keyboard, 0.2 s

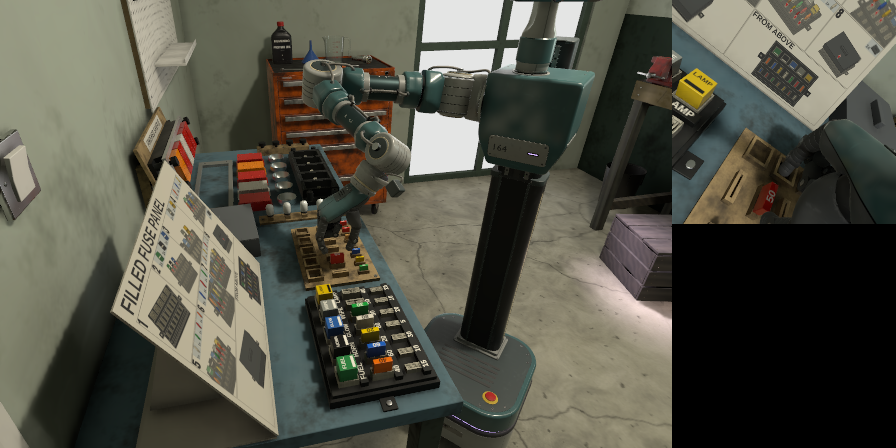R 2 493 743, -1 100 0, -97 -1 -22, 23, tips 15 21 124, 16 73 125, 6 44 74, -10 41 66, -22 39 60. Camera 556, 0 51 86, 100 0 0

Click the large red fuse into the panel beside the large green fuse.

> a1 f10 q1 x1
